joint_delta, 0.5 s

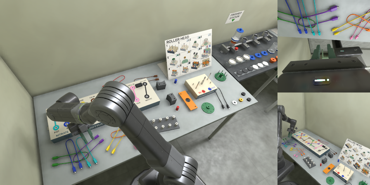R joints -31 47 75 15 85 26, 455 225 156, -50 -1 -86, 0 -100 1, 24. Torso joints 485. Base. Camera 58 265 1009, 45 -40 -80, -61 -79 5

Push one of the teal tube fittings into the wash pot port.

R470658403581569501500 B500500500
